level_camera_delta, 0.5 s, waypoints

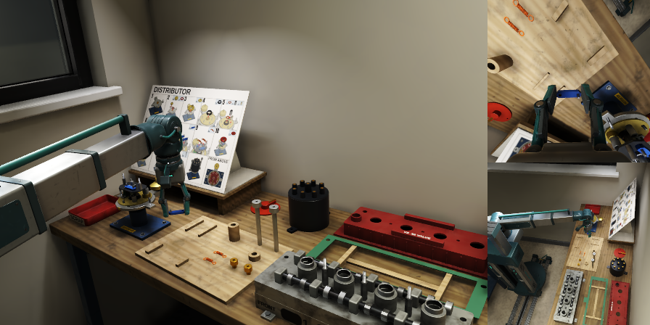R -224 488 1011, 0 100 0, -100 0 -9, 43. Base. Camera 587, -3 34 94, 100 8 0

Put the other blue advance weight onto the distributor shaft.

R439430560500375500491
